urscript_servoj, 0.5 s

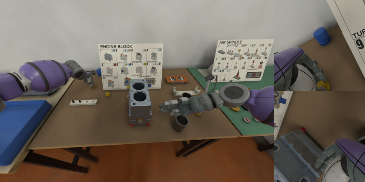R joints 115 77 -105 120 131 -38 92, 414 -117 941, -6 100 0, 26 1 -97, 38, tips 15 20 124, 24 73 125, 6 73 126, -10 40 66. L joints 111 45 -100 68 58 -48 58, 682 329 827, 0 0 -100, -95 -31 0, 9, tips 15 -34 124, 24 -58 125, 6 -58 125, -10 -40 65. Torso joints 382. Base. Head 0 45. Camera 183 0 1264, 71 0 -71, 0 -100 0
servoj([2.0024, 1.3393, -1.8356, 2.1025, 2.2865, -0.6602, 1.6030]) # right
rq_move(155) # right
set_thumb([0.015, 0.020, 0.124]) # right
set_index([0.024, 0.073, 0.125]) # right
set_middle([0.006, 0.073, 0.126]) # right
set_ring([-0.010, 0.040, 0.066]) # right
servoj([1.9457, 0.7868, -1.7381, 1.1868, 1.0100, -0.8458, 1.0045]) # left
rq_move(231) # left
set_thumb([0.015, -0.034, 0.124]) # left
set_index([0.024, -0.058, 0.125]) # left
set_middle([0.006, -0.058, 0.125]) # left
set_ring([-0.010, -0.040, 0.065]) # left
set_torso([0.382])
set_base([0.000, 0.000, 0.0000])
set_head([0.0000, 0.7847])

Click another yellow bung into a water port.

rq_move(154) # right
set_index([0.024, 0.072, 0.125]) # right
servoj([1.9729, 0.8018, -1.7236, 1.2129, 1.0238, -0.8821, 0.9879]) # left
rq_move(255) # left
set_thumb([0.017, -0.050, 0.119]) # left
set_index([0.022, -0.049, 0.122]) # left
set_middle([0.006, -0.050, 0.122]) # left
set_ring([-0.010, -0.040, 0.059]) # left
set_head([0.0000, 0.7830])
